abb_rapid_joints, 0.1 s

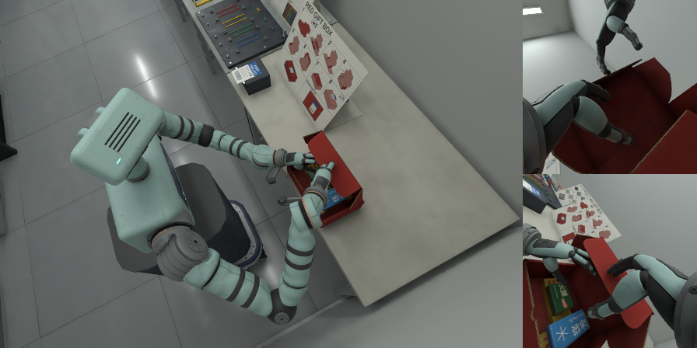R joints 39 51 -4 124 87 -89 38, 502 -196 1051, 29 21 -93, 75 55 36, 70, tips 13 -3 104, 19 78 106, 4 82 104. L joints 38 8 -44 96 -46 -25 80, 534 -127 975, 73 -56 -40, -32 24 -92, 73, tips 13 3 105, 18 -81 105, 2 -83 105. Torso joints 229. Base. Camera 281 -439 1859, 7 39 -92, 90 -42 -11
T_ROB_R: MoveAbsJ [38.7,50.9,-3.6,124.5,87.4,-88.6,38.3], vmax, fine, tool0;
T_ROB_R: g_MoveTo 70.5;
T_ROB_R: Set_thumb [13.0,-2.8,104.5];
T_ROB_R: Set_index [18.9,78.3,105.8];
T_ROB_R: Set_middle [4.5,82.4,103.8];
T_ROB_L: MoveAbsJ [37.7,7.9,-43.8,96.2,-46.0,-25.0,80.0], vmax, fine, tool0;
T_ROB_L: g_MoveTo 72.6;
T_ROB_L: Set_thumb [13.0,2.9,104.7];
T_ROB_L: Set_index [17.8,-81.4,105.3];
T_ROB_L: Set_middle [1.9,-83.2,105.2];
Set_torso [229.2];
Set_base [0.0,0.0,0.0];

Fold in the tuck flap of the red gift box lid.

T_ROB_R: MoveAbsJ [40.3,49.2,-5.5,120.3,86.5,-88.3,35.7], vmax, fine, tool0;
T_ROB_R: g_MoveTo 69.7;
T_ROB_R: Set_thumb [13.0,-2.9,104.4];
T_ROB_R: Set_index [18.2,81.0,105.8];
T_ROB_R: Set_middle [4.3,78.6,105.4];
T_ROB_L: MoveAbsJ [38.3,21.4,-47.8,110.3,-20.5,-34.0,73.7], vmax, fine, tool0;
T_ROB_L: g_MoveTo 73.3;
T_ROB_L: Set_thumb [13.1,2.9,104.7];
T_ROB_L: Set_index [17.7,-81.6,105.3];
T_ROB_L: Set_middle [2.9,-83.2,105.2];
